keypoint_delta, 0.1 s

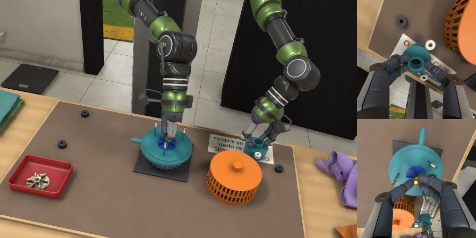R 48 626 664, -1 100 7, -9 -7 99, 8, tips 0 -14 146, 12 11 146, -12 12 146. L 316 668 710, 5 100 2, -93 5 -36, 26, tips 0 23 145, 12 -21 146, -12 -21 146. Base. Camera 740, 8 65 75, 99 -12 0

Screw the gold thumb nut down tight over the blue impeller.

R494503501492501499525500502t500500500i500501500m500500500 L500500500515499505486501494t500492497i500507498m500506498 B500500500
